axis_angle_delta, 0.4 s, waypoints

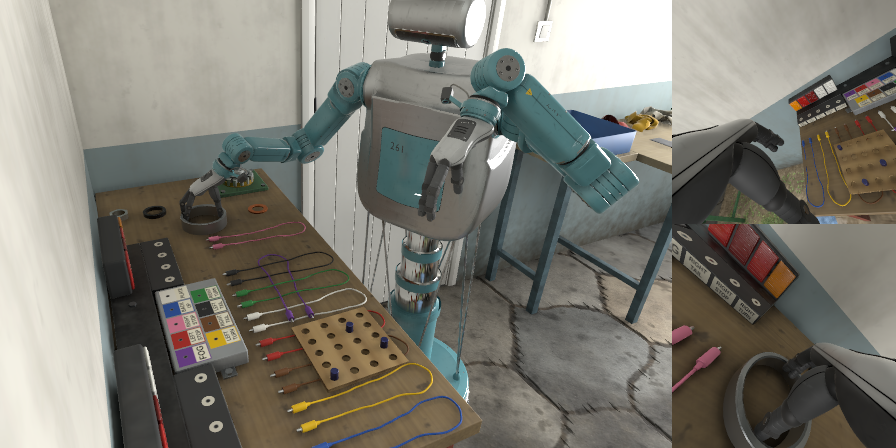R 417 -508 886, -1 -6 -100, 83 -56 2, 82, tips 16 4 127, 21 101 126, 5 100 126. L 489 265 1215, 0 0 -100, -100 0 0, 96, tips 15 12 123, 21 -106 124, 4 -106 125. Base. Camera 1197 582 1578, -69 -53 -49, -62 78 3

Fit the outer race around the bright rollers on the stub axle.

right position: 0.0 0.0 -0.1; rotation: 0.51 0.86 -0.11 0.5; gripper: 9.6; thumb: 0.7 -4.9 -2.4; index: 0.1 0.1 -0.1; middle: -0.6 4.1 -1.6
left position: 0.0 0.0 0.0
base: 0.0 0.0 0.0
